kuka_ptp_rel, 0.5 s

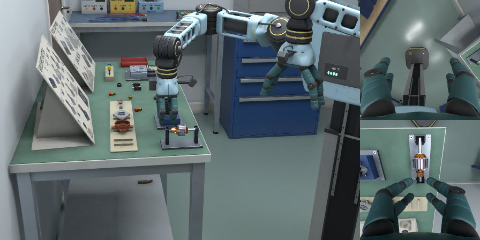R joints 41 95 -46 110 -88 84 151, 383 -458 98, 0 0 -100, 71 71 0, 26, tips 18 -21 131, 19 21 131, -19 21 131, -19 -21 131. L joints 106 6 -80 84 -75 103 -9, 408 -51 272, 0 0 -100, 0 -100 0, 112, tips 19 66 131, 19 -66 131, -19 -66 131, -19 66 131. Torso joints 746. Base. Camera 1414 357 657, -74 -55 -40, -60 80 2

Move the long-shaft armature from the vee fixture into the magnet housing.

R: PTP_REL {A1 -0.97, A2 -0.90, A3 -0.94, A4 -0.42, A5 -1.19, A6 -1.61, A7 0.25}
R: GRIP(26.1)
L: PTP_REL {A1 0.00, A2 -0.03, A3 -0.01, A4 -0.06, A5 -0.01, A6 0.00, A7 -0.03}
